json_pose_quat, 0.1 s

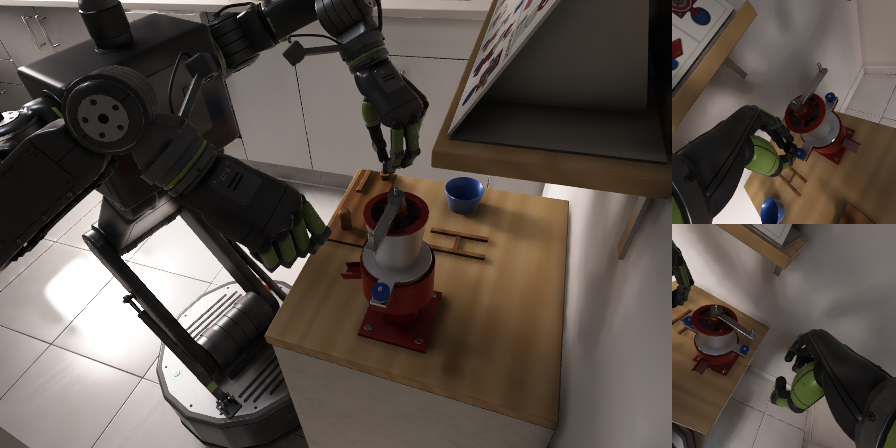R 520 -136 322, -5 16 -99, 96 29 0, 14, tips 18 26 107, 17 68 108, 6 43 74, -10 40 66, -21 39 60. L 493 116 278, 1 -1 -100, -96 27 -1, 12, tips 15 -32 124, 24 -59 126, 6 -58 125, -10 -43 56, -22 -42 51. Base. Camera 817 -362 686, -51 53 -68, 78 61 -10
{"right": {"position": [0.520, -0.136, 0.322], "rotation": [0.069, -0.594, -0.800, -0.051], "gripper": 0.014, "thumb": [0.018, 0.026, 0.107], "index": [0.017, 0.068, 0.108], "middle": [0.006, 0.043, 0.074], "ring": [-0.010, 0.040, 0.066], "little": [-0.021, 0.039, 0.060]}, "left": {"position": [0.493, 0.116, 0.278], "rotation": [0.002, -0.605, 0.796, -0.007], "gripper": 0.012, "thumb": [0.015, -0.032, 0.124], "index": [0.024, -0.059, 0.126], "middle": [0.006, -0.058, 0.125], "ring": [-0.010, -0.043, 0.056], "little": [-0.022, -0.042, 0.051]}, "base": [0.000, 0.000, 0.000]}

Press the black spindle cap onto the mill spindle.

{"right": {"gripper": 0.015, "index": [0.017, 0.069, 0.108], "middle": [0.006, 0.044, 0.073], "little": [-0.021, 0.039, 0.059]}, "left": {"position": [0.524, 0.082, 0.311], "rotation": [0.004, -0.644, 0.765, -0.008], "gripper": 0.000, "thumb": [0.017, -0.040, 0.122], "index": [0.023, -0.053, 0.124], "middle": [0.006, -0.055, 0.124], "little": [-0.021, -0.042, 0.051]}, "base": [0.000, 0.000, -0.001]}
